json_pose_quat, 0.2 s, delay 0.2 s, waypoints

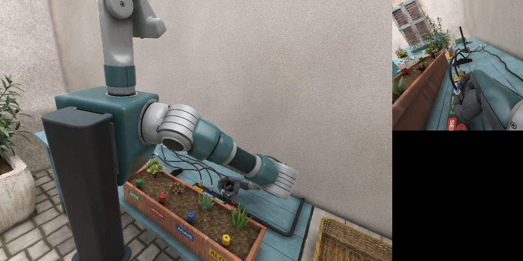R 363 -263 57, -64 55 -54, 58 80 13, 2, tips 19 35 106, 19 58 108, 6 45 62, -10 43 55, -22 42 50. Base. Camera -374 -347 690, 88 27 -40, 32 -95 6
{"arm": {"position": [0.363, -0.263, 0.057], "rotation": [0.434, -0.242, -0.844, -0.200], "gripper": 0.002, "thumb": [0.019, 0.035, 0.106], "index": [0.019, 0.058, 0.108], "middle": [0.006, 0.045, 0.062], "ring": [-0.010, 0.043, 0.055], "little": [-0.022, 0.042, 0.050]}, "base": [0.000, 0.000, 0.000]}

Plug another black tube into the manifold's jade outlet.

{"arm": {"position": [0.362, -0.264, 0.049], "rotation": [0.435, -0.242, -0.844, -0.200], "gripper": 0.000, "thumb": [0.021, 0.061, 0.089], "index": [0.024, 0.033, 0.089], "middle": [0.007, 0.045, 0.062], "ring": [-0.010, 0.043, 0.056], "little": [-0.022, 0.042, 0.051]}, "base": [0.000, 0.000, -0.001]}
